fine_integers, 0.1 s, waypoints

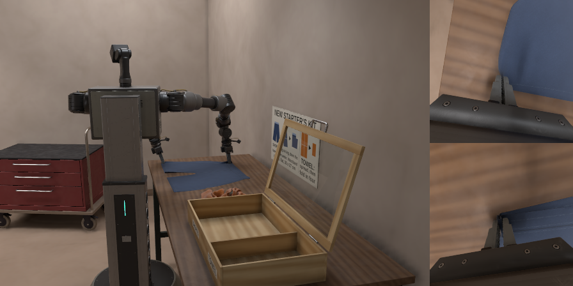R 502 -599 16, 3 -14 -99, -98 -18 0, 9. L 535 -144 17, 5 -31 -95, -98 -18 0, 3. Base. Camera -2068 -356 717, 97 -5 -22, -6 -100 -1
50169,-59902,1646,23388,-19566,1680,859,53459,-14390,1703,22388,-18684,3519,280,0,0,0

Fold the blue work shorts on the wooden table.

50194,-59937,2425,23399,-19522,1637,736,53509,-14361,2918,22395,-18726,3587,233,27,0,-6
